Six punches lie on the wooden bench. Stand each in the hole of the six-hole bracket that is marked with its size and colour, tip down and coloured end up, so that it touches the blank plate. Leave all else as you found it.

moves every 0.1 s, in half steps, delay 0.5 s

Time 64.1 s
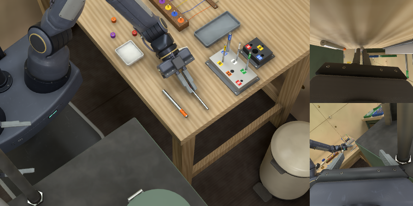C562 R404785364593528522510539408110e290737390 L511838435554553435582486556007e438740475

L549458510555540472500
L550462511557542473500
L552464513556544476500
L553468514555546477500
L552472515556548479500
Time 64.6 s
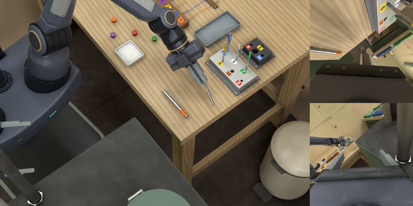C562 R404785364593528522510539409110e290737390 L520825436554566448580441508007e430736476

L547478514555546483500
L545484514556550484500
L539490513556552487500
L531498513553550490500
L525502513554552491500
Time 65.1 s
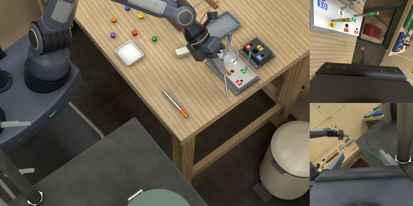C562 R404785364593528522510539408110e290737390 L535815438554576463554436446007e433737466

L517508509547546495500e520520474
L510508508540540496500
L503508503523526498500
L500504503510510499500
L499502501503502500500
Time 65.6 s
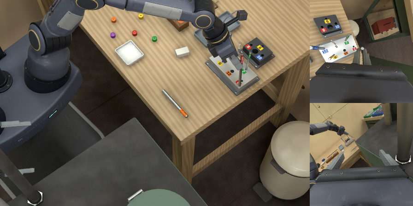C562 R404785364593528522510539408110e290737390 L546812441551584480511471405007e441743458

L497498500
hold
hold
hold
L499502501
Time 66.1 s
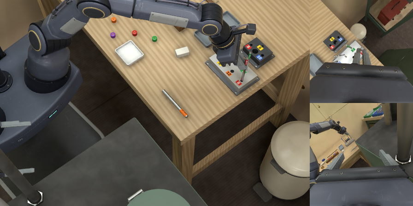C562 R404785364593528522510539408110e290737390 L549815443549587490481500402007e444746455

L499508501
L497508500
L497504500
L497502500
L499502501
L499502501
